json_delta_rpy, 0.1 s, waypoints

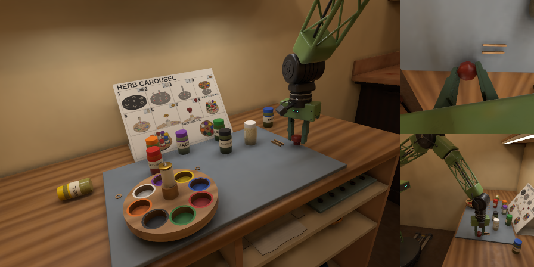R 973 -280 31, 0 0 -100, 96 27 0, 34. Base. Camera 512 274 372, 84 -37 -39, -44 -89 -11

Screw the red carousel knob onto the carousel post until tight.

{"arm": {"position": {"x": -7.9, "y": 67.2, "z": 33.8}, "rotation": {"roll": 0.0, "pitch": -0.1, "yaw": 11.7}, "grip": 0.00}, "base": {"forward": 0.0, "left": 0.5, "turn_left": 0.0}}
